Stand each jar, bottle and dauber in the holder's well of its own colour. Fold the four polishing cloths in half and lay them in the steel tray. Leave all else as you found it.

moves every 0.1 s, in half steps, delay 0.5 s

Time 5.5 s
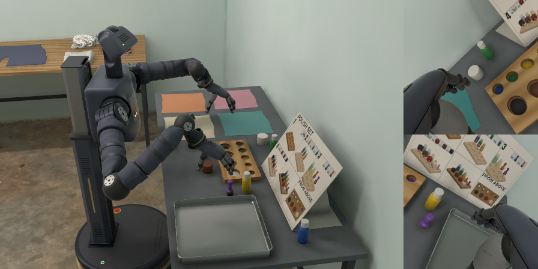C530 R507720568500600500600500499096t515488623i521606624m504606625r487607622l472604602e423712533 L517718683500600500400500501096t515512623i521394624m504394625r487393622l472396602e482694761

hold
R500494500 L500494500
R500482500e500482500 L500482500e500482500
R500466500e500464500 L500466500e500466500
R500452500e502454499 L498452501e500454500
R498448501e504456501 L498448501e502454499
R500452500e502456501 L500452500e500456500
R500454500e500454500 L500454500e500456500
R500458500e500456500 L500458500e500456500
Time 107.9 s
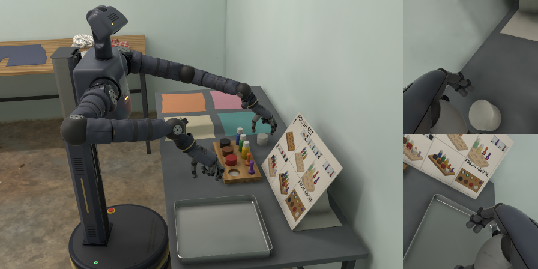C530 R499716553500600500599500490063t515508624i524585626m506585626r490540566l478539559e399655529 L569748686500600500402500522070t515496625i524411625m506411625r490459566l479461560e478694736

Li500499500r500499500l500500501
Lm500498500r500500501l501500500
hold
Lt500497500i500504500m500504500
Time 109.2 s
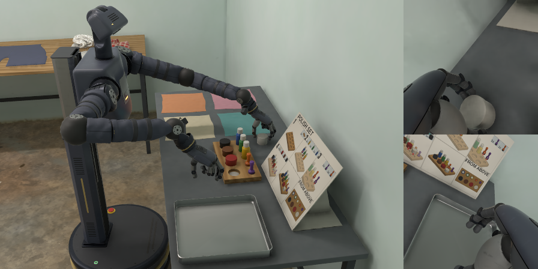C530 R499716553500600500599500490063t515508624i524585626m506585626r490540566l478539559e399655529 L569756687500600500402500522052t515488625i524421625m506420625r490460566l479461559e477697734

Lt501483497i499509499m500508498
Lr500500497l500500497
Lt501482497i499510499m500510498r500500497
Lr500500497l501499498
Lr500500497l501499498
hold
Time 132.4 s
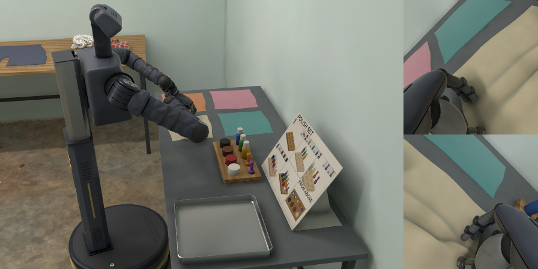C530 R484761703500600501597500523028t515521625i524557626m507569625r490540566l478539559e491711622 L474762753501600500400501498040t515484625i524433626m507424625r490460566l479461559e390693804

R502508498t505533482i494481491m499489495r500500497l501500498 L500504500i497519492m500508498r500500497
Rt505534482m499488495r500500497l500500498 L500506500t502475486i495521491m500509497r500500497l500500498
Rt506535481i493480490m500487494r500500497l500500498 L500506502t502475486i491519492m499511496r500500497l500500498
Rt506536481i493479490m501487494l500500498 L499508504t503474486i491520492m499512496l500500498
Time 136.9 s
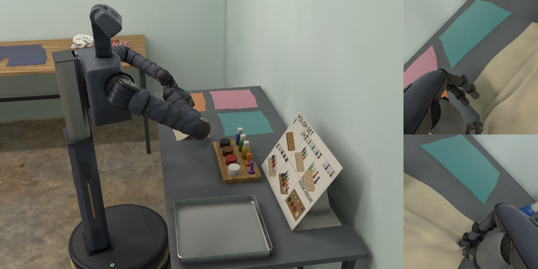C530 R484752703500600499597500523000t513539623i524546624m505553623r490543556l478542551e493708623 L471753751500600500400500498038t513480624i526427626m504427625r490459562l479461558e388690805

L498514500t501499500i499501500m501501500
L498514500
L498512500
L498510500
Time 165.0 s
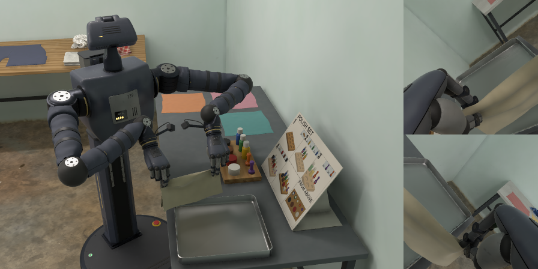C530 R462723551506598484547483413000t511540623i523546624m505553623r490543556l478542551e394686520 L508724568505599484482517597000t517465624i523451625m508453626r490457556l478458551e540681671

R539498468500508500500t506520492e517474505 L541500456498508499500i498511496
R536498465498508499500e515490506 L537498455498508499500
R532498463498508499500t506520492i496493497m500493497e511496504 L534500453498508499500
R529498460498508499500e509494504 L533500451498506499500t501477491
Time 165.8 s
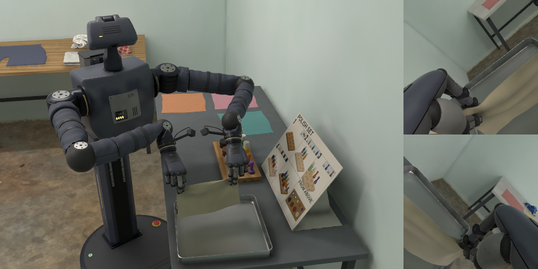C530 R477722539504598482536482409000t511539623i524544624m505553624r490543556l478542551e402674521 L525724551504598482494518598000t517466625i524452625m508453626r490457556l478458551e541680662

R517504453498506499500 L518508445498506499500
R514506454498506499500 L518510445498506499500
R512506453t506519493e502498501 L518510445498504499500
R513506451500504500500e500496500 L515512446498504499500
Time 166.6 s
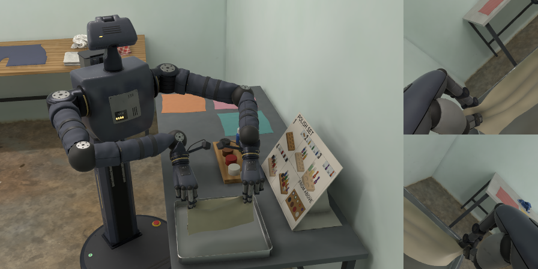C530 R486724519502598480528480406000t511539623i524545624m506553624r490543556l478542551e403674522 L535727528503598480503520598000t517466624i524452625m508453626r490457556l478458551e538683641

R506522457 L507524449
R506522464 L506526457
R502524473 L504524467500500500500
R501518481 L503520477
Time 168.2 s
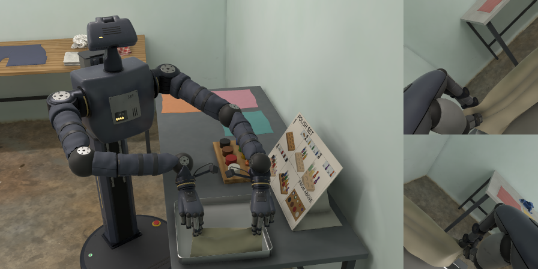C530 R490733499502598480525480405000t511539623i525545624m506553624r490543556l478542551e403679522 L539738504502598479506520598000t517466624i524452625m508453626r490457556l478458551e524689615

hold
R499504504 L500502504e504492506
R497510507498500499500 L499506508e506496511
R497516512 L499510513498500499500
R499518514498500499500 L499516514
R498522516498500499500 L500518517498500499500
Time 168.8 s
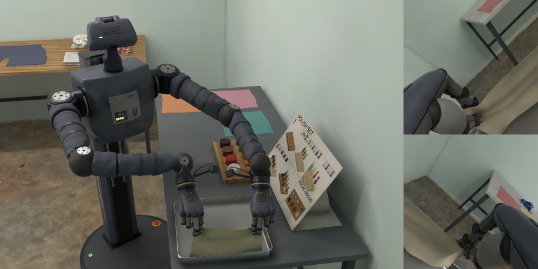C530 R490732499502598480525480405000t511539623i525545624m506553624r490543556l478542551e403679522 L539738504502598479506520598000t517466624i524452625m508453626r490457556l478458551e524689615

R497524518498500499500 L498518521498500499500
R496526522498500499500 L498518521498500499500
R497524523496500499500 L497518523496500500500
R497522523496500499500 L497518523
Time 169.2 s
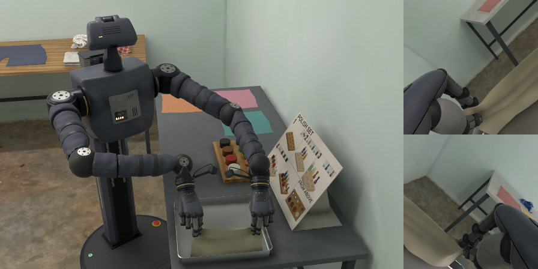C530 R490735501502598479525479406000t511539623i525545624m506553624r490543556l478542551e403681522 L539740507502598479506521598000t517466624i524452625m508453626r490457556l478458551e526690618

R497522525496500500500 L497518523496500500500
R497522525496500500500 L496518520
R497522525496500500500e510506506 L496518520496500499500
R497522525e510506506 L497518523496500499500
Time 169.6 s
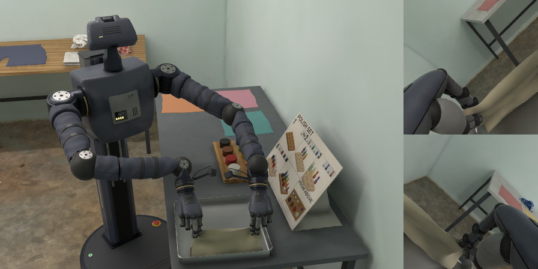C530 R489741506503597477525477406000t511539623i525545624m506553624r490543556l478542551e403684523 L539744511503597477506523597000t517466624i524452625m508453626r490457556l478458551e528692623

R497522525496500499500 L497518525496500500500
R496522526496500500500 L497516523496500500500
R496520526496500500500 L496516522496500500500
R498520527 L497514523
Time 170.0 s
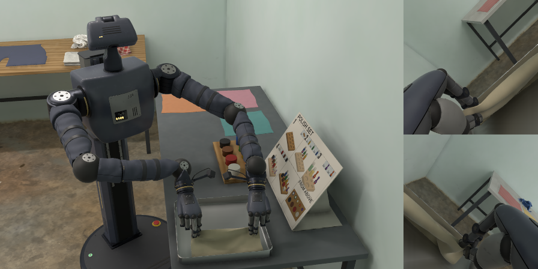C530 R489745511503596474525474407000t511539623i525545624m506553624r490543556l478542551e405687525 L538748515503596474506526596000t517466624i524452625m508453626r490457556l478458551e530695629

R497520525496500499500 L497516525497500501500
R497518525496500500500 L497516525496500500500
R498518527 L497514525e507500525
R497520529497500501500 L497514525496502499500
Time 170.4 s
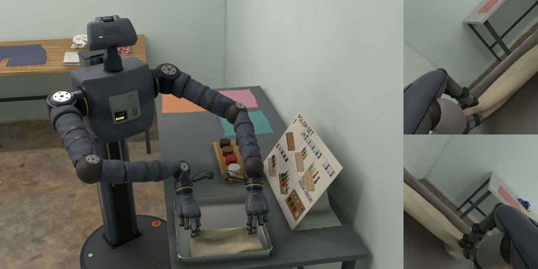C530 R488750516503596471525471408000t511539623i525545624m506553624r490543556l478542551e406690526 L537752520503596471506529596000t517466624i524452625m508453626r490457556l478458551e532697635

R496520526496500499500 L497514525
R497516525496500499500 L496514522497500501500
R496512520 L498508516
R497510514498500499500 L499506513498500499500
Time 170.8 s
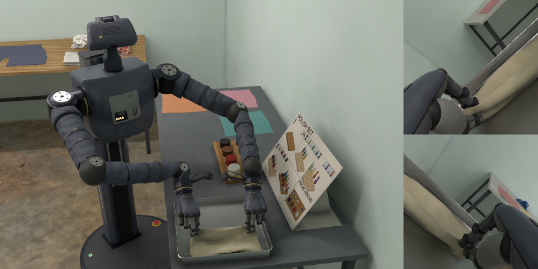C530 R487754521503595469525469408000t511539623i525545624m506553624r490543556l478542551e408693528 L537755525503595469506531595000t517466624i524452625m508453626r490457556l478458551e533698640

R499506508 L499504508
hold
R499502502 L499502502
hold
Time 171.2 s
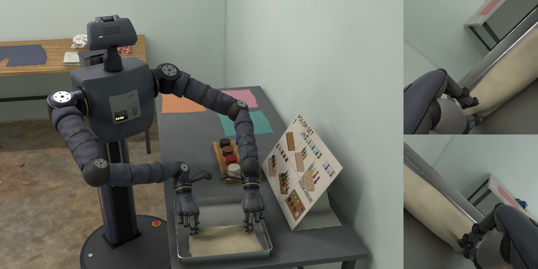C530 R487758527504594467525467409000t511539623i525545624m506553624r490543556l478542551e410696531 L536758530503594467506533594000t517466624i524452625m508453626r490457556l478458551e534699645

hold
hold
hold
hold
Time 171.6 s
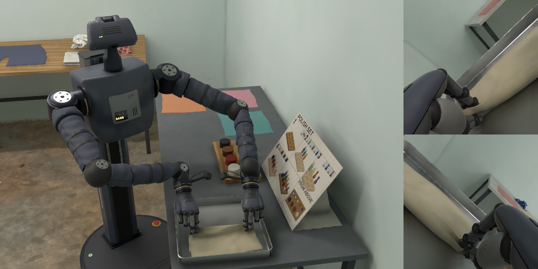C530 R487758528504594466525466409000t511539623i525545624m506553624r490543556l478542551e410697531 L536758531504594466506534594000t517466624i524452625m508453626r490457556l478458551e534700646

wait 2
R499500502 L499498502
R498500506 L499498504
R499500508 L500500506
R498500510 L500500506
R497500512499500502500 L499500508
R497500514 L498500510
R499500514e507496503 L498500510
R499500513 L499500508
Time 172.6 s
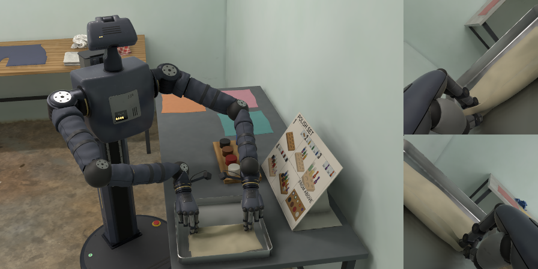C530 R486758528504594466525466409000t511539623i525545624m506553624r490543556l478542551e410697531 L536758531504594466507534594000t517466624i524452625m508453626r490457556l478458551e534700647

R498500510 L499500508
R498500510 L499498508
R499500508
R498500506 L499500502
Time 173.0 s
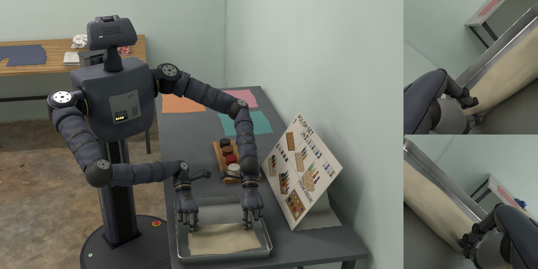C530 R486758531503594466525466409000t511539623i525545624m506553624r490543556l478542551e411698532 L536758533504594466506534594000t517466624i524452625m508453626r490457556l478458551e534700649

hold
hold
hold
R500494496 L499494497
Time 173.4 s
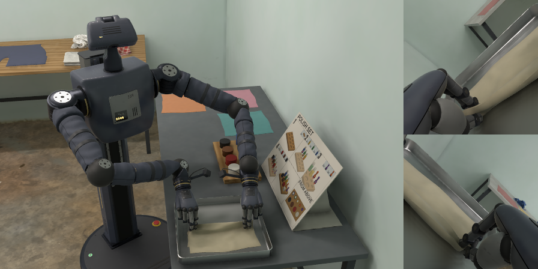C530 R486758533503594466525466409000t511539623i525545624m506553624r490543556l478542551e412698533 L536758535504594466506534594000t517466624i524452625m508453626r490457556l478458551e535700650

R502486490 L501488492
R502478484 L501480486
R501474481 L502476484
R503470477 L502470479499498502500
R503466475502500501500 L503468477
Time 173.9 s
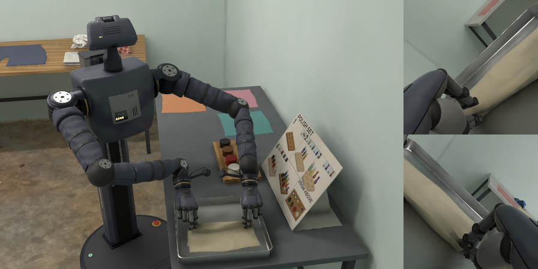C530 R486758534503594466525466409000t511539623i525545624m506553624r490543556l478542551e412698533 L535758535504594466506534594000t517466624i524452625m508453626r490457556l478458551e535700650

R502466473 L503468475500500500500
R503466471e493472486 L503468475
R504468474e493470486 L504466474
R502466473 L501468475
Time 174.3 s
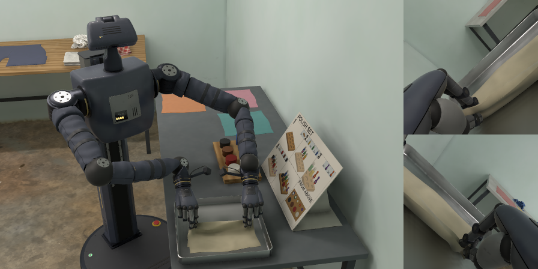C530 R486754530503594466525466409000t511539623i525545624m506553624r490543556l478542551e410695530 L536754532504594466506534594000t517466624i524452625m508453626r490457556l478458551e535698648

R502466473 L501468475
R503466471 L503468477498500499500
R504466474498500499500 L503466477
R504466474 L504466478498500499500
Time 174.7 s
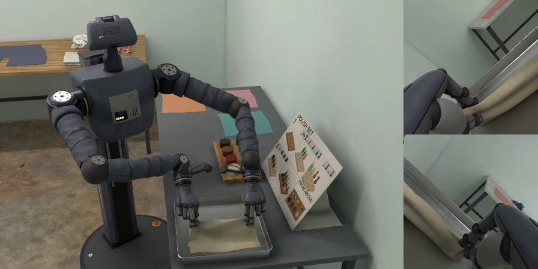C530 R487747524503594466525467409000t511539623i525545624m506553624r490543556l478542551e409689528 L537747527503594466506534594000t517466624i524452625m508453626r490457556l478458551e535696643

R502466473496500499500 L504466478496500500500e500482485
R501466475 L503468477496500500500
R504466474496500500500 L501468477496500499500
R503468471496500500500 L501470475494500498500
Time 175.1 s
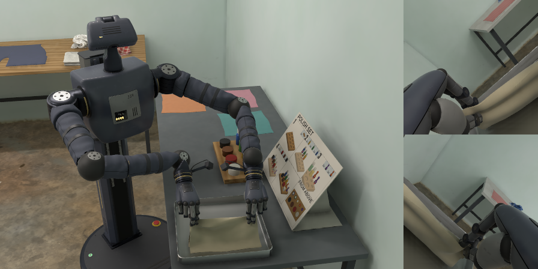C530 R487740519503594466525467409000t511539623i525545624m506553624r490543556l478542551e407685525 L537740521503594465506534594000t517466624i524452625m508453626r490457556l478458551e534693639

R504472469494500500500 L505476472494500500500
R503476467494500500500e498478495 L504482467494500500500
R504486463494500500500 L506490464494500500500
R504492458494500498500 L505496461494500500500
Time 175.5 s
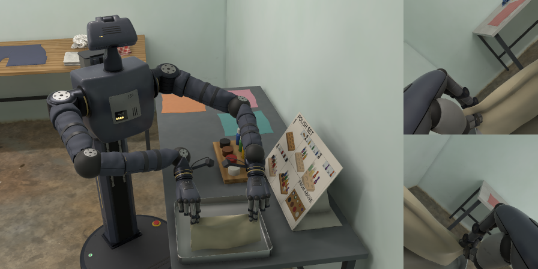C530 R488732513504593464525465410000t511539623i525545624m506553624r490543556l478542551e406681524 L538733516503593463506537593000t517466624i524452625m508453626r490457556l478458551e534690635

R504498457494500498500 L505500461492498499500
R504502458492500499500 L505502461492498499500
R505504461492500499500 L505504461494500500500
R505506461494500500500 L505504461494500498500
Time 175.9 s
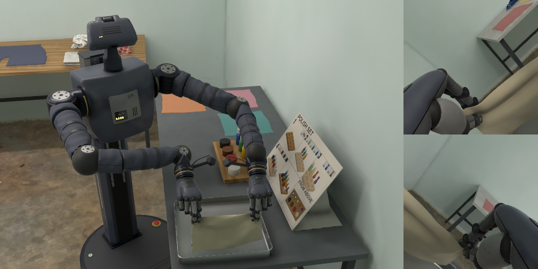C530 R489727506503592460525461411000t511539623i525545624m506553624r490543556l478542551e405677523 L539729510504591459506540591000t517466624i524452625m508453626r490457556l478458551e532691629

R504512463496500500500 L504514467496500499500
R504520467 L502522473
R503526477 L503528482
R501526487e503508503 L503526488
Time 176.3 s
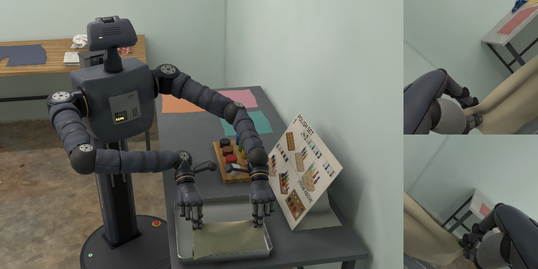C530 R490726497504590456524456413000t511539623i525545624m506553624r490543556l478542551e404678523 L540728501504589455506545589000t517466624i524452625m508453626r490457556l478458551e527693621

R500522496 L502520494
R501514498 L499512497
L500508500
hold
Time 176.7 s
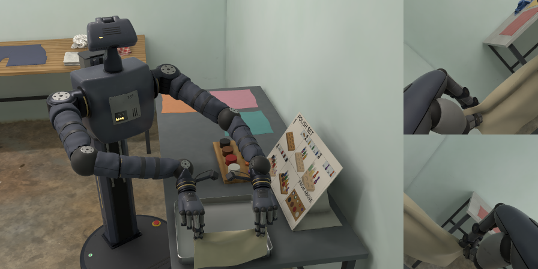C530 R491730489504589454524454414000t511539623i525545624m506553624r490543556l478542551e405680523 L541732494504588453506547588000t517466624i524452625m508453626r490457556l478458551e521695614

hold
hold
hold
hold
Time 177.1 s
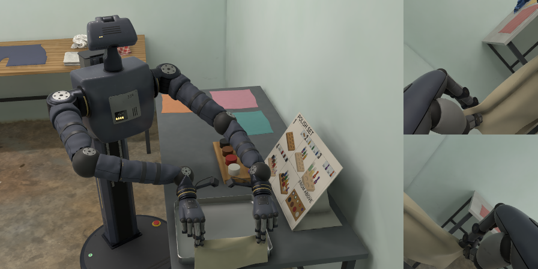C530 R492734488504588454524454415000t511539623i525545624m506553624r490543556l478542551e405682524 L541736493505588453506547588000t517466624i524452625m508453626r490457556l478458551e518697612

L500496500
hold
hold
hold
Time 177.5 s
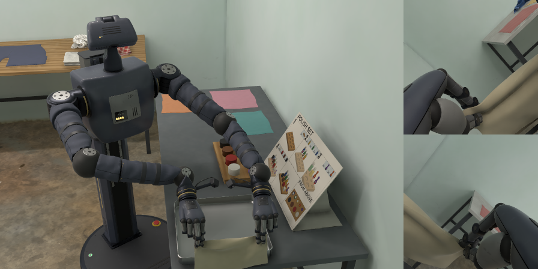C530 R492734488504588454524454415000t511539623i525545624m506553624r490543556l478542551e405682524 L541736493505588453506547588000t517466624i524452625m508453626r490457556l478458551e518697612

hold
hold
hold
hold
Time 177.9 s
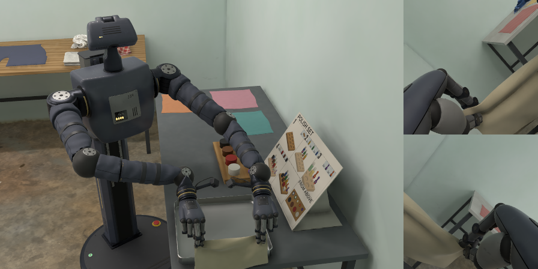C530 R492734488504588454524454415000t511539623i525545624m506553624r490543556l478542551e405681524 L541736493505588453506547588000t517466624i524452625m508453626r490457556l478458551e519697612

hold
hold
hold
hold
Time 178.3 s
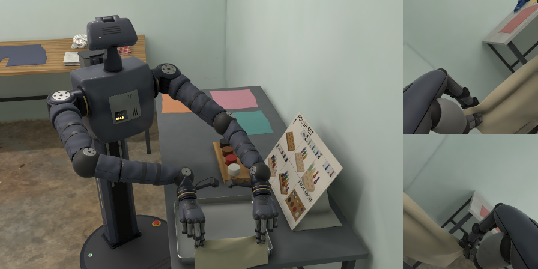C530 R492734488504588454524454415000t511539623i525545624m506553624r490543556l478542551e405681524 L541736493505588453506547588000t517466624i524452625m508453626r490457556l478458551e519697612

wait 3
R498502506 L500502506
R497502512 L497502512
R497504518 L499504519502500501500
R497506525 L497506523
R497510529 L496508526
R496510531 L495510528
R496510531503498499500 L496512531503502499500e522496532
R496512531 L497512529
R496514531 L495510528502500501500
